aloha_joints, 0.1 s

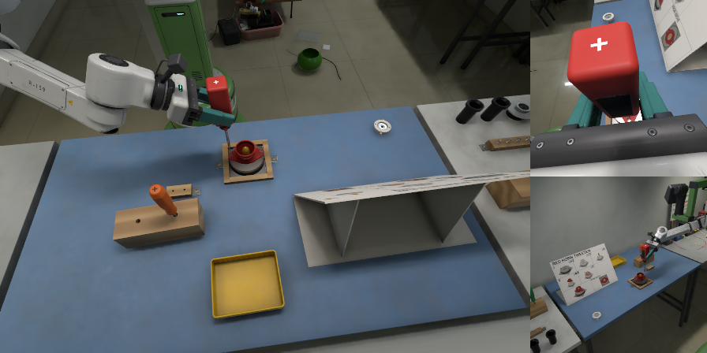R joints 60 73 -116 113 -61 35 -70, 674 192 211, -7 85 -52, 100 9 0, 46. Torso joints 503. Base. Camera 1116 231 638, -52 6 -85, 12 99 -1
[1.044, 1.271, -2.019, 1.981, -1.061, 0.608, -1.223, 0.49, 0.503, 0.000, 0.000, 0.000]

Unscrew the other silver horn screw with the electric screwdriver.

[1.052, 1.225, -2.050, 1.941, -1.075, 0.613, -1.271, 0.39, 0.504, 0.000, 0.000, 0.000]
